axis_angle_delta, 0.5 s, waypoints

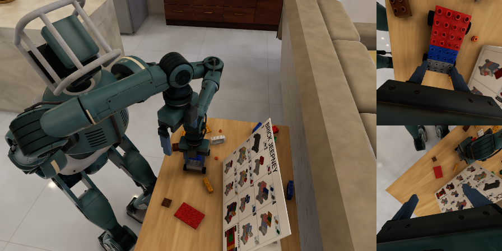R 416 15 402, 0 0 -100, 0 100 0, 110. L 347 180 63, 0 0 -100, 93 37 0, 57. Base. Camera 723 -373 929, -42 58 -70, 83 56 -3

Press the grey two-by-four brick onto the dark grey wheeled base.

right position: 0.0 0.0 0.0
left position: 0.0 0.0 0.0; rotation: -0.12 0.29 0.95 0.7; gripper: 7.2
base: 0.0 0.0 0.0
